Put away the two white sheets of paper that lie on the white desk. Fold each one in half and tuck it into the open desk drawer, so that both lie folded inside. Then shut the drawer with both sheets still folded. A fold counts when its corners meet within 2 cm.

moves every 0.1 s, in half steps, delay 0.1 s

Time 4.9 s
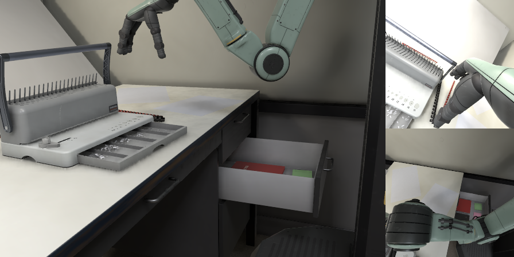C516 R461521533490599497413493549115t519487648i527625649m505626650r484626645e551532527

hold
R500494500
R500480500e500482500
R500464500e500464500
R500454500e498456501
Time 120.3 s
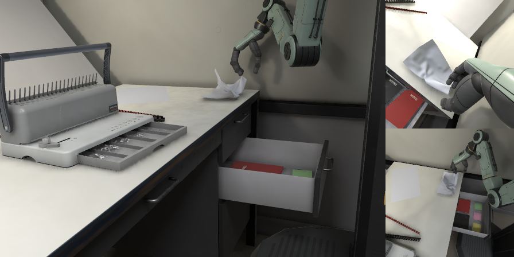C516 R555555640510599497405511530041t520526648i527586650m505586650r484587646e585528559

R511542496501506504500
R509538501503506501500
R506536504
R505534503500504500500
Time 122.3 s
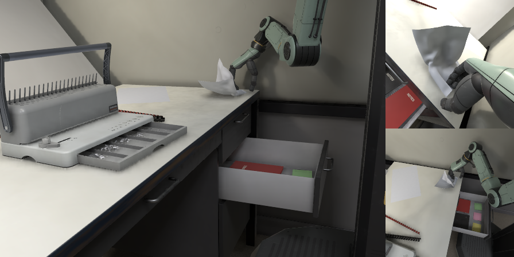C516 R549571645508600500401508511041t520526648i528586650m505586650r484587646e584526563

R484466508500490500500
R493452504500500500500i499500500
R498446507499508498500i499499500
R503440510499516496500
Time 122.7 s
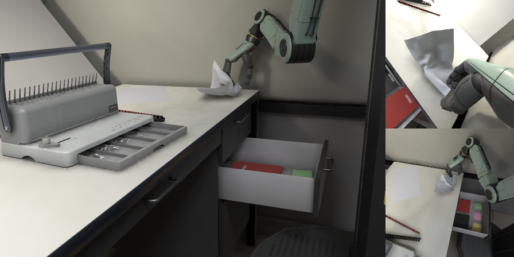C516 R546561647510600500401510509042t520526648i527587650m505586650r484587646e583525568

R508440510498520494500i500499500
R508450510498518494500
R504464507499514496500
R503482503499508498500
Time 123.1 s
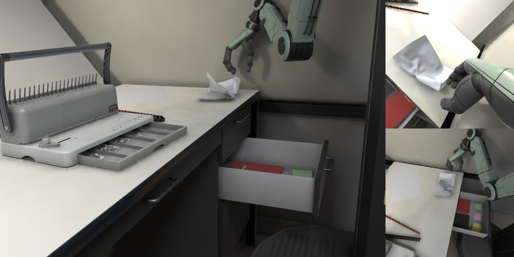C516 R548550649513599497403513522041t520526648i527586650m505586650r484587646e582523570

hold
hold
hold
hold
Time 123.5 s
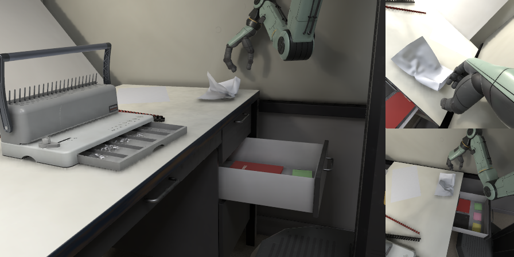C516 R548549649513599497404514523041t520526648i527586650m505586650r484587646e582523571

hold
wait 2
R499500485506500498500
R499502471514500498500
R498506454520502498500
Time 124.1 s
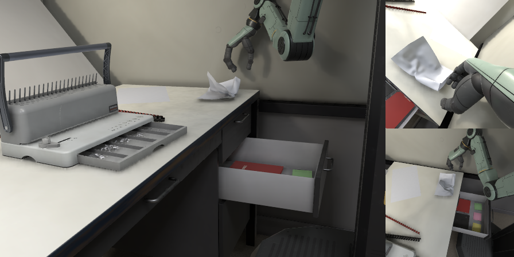C516 R548550647514599500404514524041t520526648i527586650m505586650r484587646e582525566

R498506442525502498500
R498508435528500497500
R499510439528500497500
R499518458520500498500
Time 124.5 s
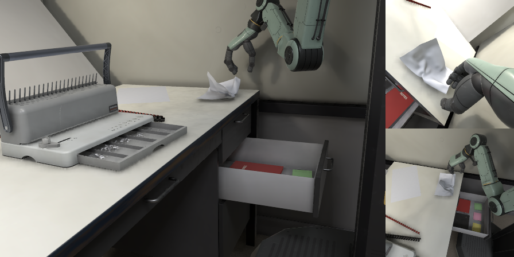C516 R548551635516597520404510527041t520526648i527586650m505586650r484587646e585531543

R500528481510500499500
R500532500
R501532510498502501500
R504526513490502503500
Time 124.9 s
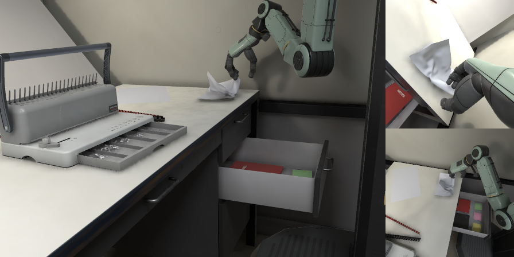C516 R548557632517595527404509528041t520526648i527586650m505586650r484587646e586532536

R504518513483500506500
R506516517479502507500
R508516516477502507500
R507516515477502507500
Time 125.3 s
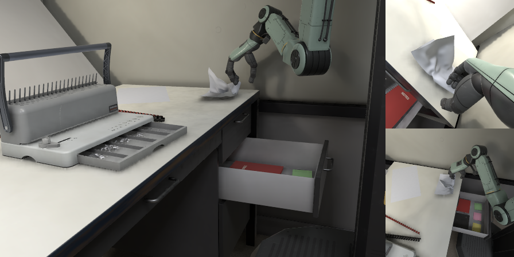C516 R549561635513598514404509528041t520526648i527586650m505586650r484587646e585531545

R504514513478502505500
R503510510482502504500
R502506506489502504500
hold
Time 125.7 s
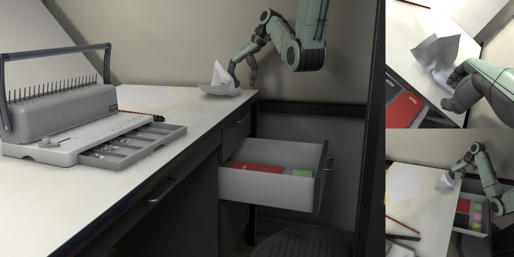C516 R550564637509600499404509528041t520526648i527586650m505586650r484587646e585529553

hold
hold
hold
R500508500
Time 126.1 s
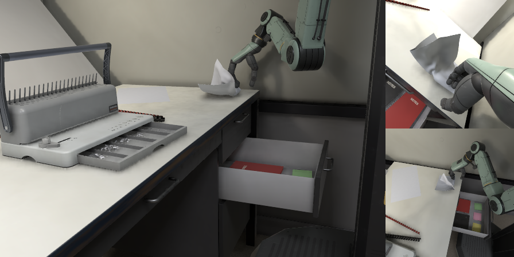C516 R550564637508600498404509528041t520526648i527586650m505586650r484587646e585529553

R498514501
R498516501
R500516500
R500516500
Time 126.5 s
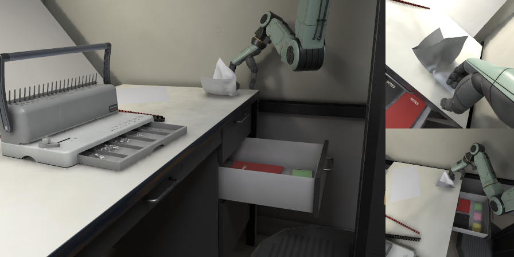C516 R549567637508600498404509528041t520526648i527586650m505586650r484587646e585529552

R500516500501500502500
R500516500
R502514499501500502500
hold
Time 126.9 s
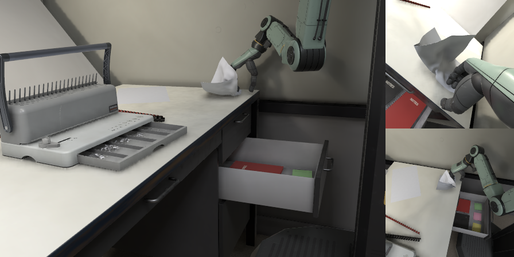C516 R549570637507600498404507528041t520526648i527586650m505586650r484587646e585530551

R500506500
Ri500500501
Rm500501500
hold
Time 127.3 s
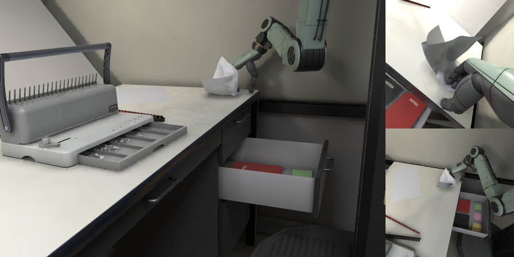C516 R549571637506600499404506528041t520526648i527586650m505585650r484587646e585530551

R501504497
hold
Rm500501500
hold
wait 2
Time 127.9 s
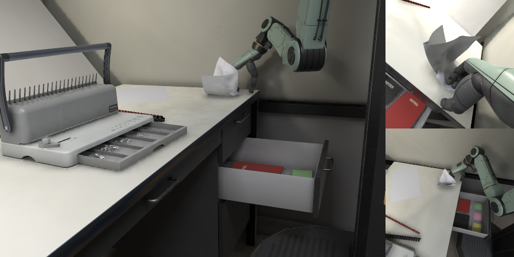C516 R549571637506600499404506528041t520526648i527586650m505586650r484587646e585530551

Ri500500499
R500500500
R502488499
R502472499
R501464497
R501462497
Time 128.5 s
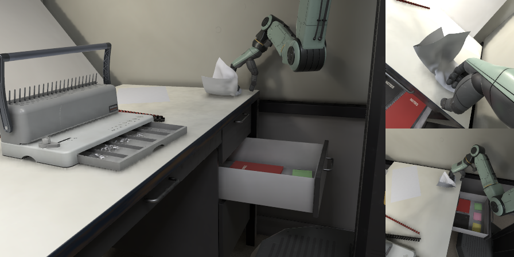C516 R550567637507600499404507528041t520526648i527586649m505587650r484587646e585530552

R501458497499500498500
R503458497
R503462497497500499500
R502470499497500499500
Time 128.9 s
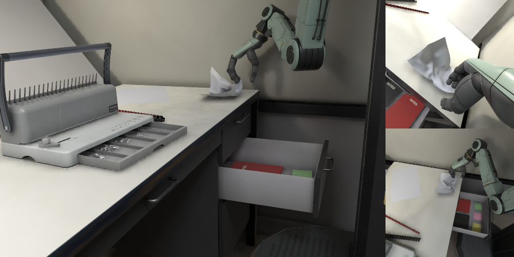C516 R550558636508600498404508528041t520526648i527586649m505587650r484587646e585529554

R500484500499500498500
hold
hold
hold
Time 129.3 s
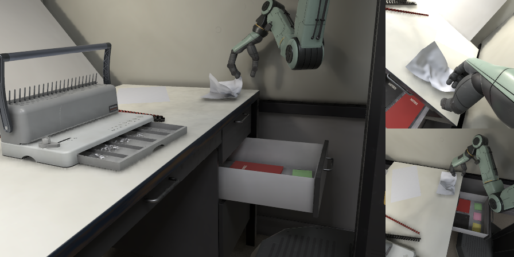C516 R550555636508600498404509528041t520526648i527586649m505587650r484587646e585529555

hold
hold
hold
hold
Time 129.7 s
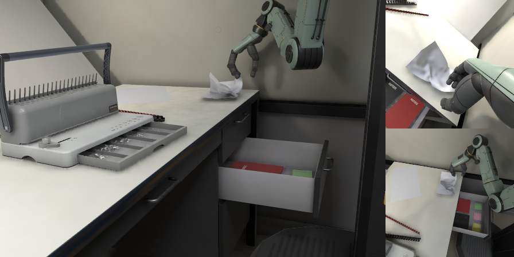C516 R550555636508600498404509528041t520526648i527586649m505587650r484587646e585529555

Rt500499500i500502500m500501500r500501500
R499500498500506500500t500495500i500505500m500505500r500505500
R496500495501516502500t500492500i500509500m500508500r500508500
R493502492501524502500t500489500i500510500m500510500r500511500
